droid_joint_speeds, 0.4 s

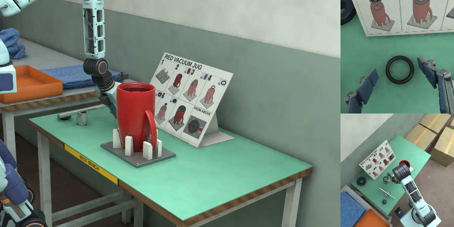R joints 4 54 -4 124 143 35 6, 527 20 765, 52 24 -82, 43 -90 0, 92. Torso joints 387. Base. Camera -119 -1653 1391, 43 85 -32, 90 -44 5

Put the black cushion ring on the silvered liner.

[-0.03, 0.15, -0.01, -0.11, 0.05, 0.03, -0.02, 0.33, 0.000, 0.000, 0.000, 0.000]
